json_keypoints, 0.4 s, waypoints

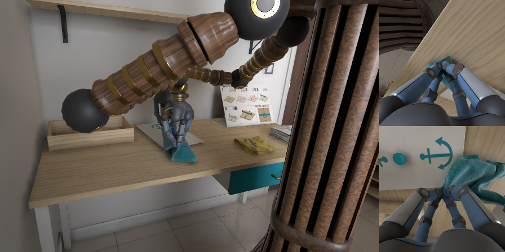R 585 -172 115, 2 3 -100, -26 97 2, 0, tips 0 -9 179, 14 3 178, 3 11 178, -11 -2 179. L 415 -25 112, -2 -5 -100, 63 78 -5, 0, tips 0 11 182, 10 2 184, -1 -7 183, -13 4 179. Base. Camera -69 766 498, 46 -83 -32, -86 -50 7
{"right": {"points": [582.2, -175.7, 235.2, 587.7, -181.7, 115.0, 582.5, -162.4, 115.5], "thumb": [0.0, -8.7, 179.0], "index": [14.3, 3.5, 178.4], "middle": [3.0, 10.9, 178.2], "ring": [-11.1, -1.6, 179.4]}, "left": {"points": [417.0, -18.8, 231.8, 421.2, -17.2, 111.4, 408.6, -32.7, 112.5], "thumb": [0.0, 10.8, 182.1], "index": [10.4, 2.3, 183.9], "middle": [-1.0, -7.0, 182.5], "ring": [-12.6, 4.1, 178.7]}, "base": [0.0, 0.0, 0.000]}

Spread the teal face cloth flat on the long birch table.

{"right": {"points": [586.1, -168.9, 292.2, 595.0, -171.3, 172.2, 587.9, -152.6, 172.9], "thumb": [0.0, 18.5, 158.8], "index": [-23.6, 0.5, 149.9], "middle": [0.3, -25.2, 149.8], "ring": [28.2, 0.1, 148.8]}, "left": {"points": [413.2, -7.9, 291.0, 416.4, -6.6, 170.6, 403.8, -22.1, 171.8], "thumb": [0.0, -24.3, 158.1], "index": [-40.0, 0.4, 147.5], "middle": [0.1, 39.6, 147.9], "ring": [24.5, 0.1, 150.3]}, "base": [-0.2, 0.0, 0.000]}
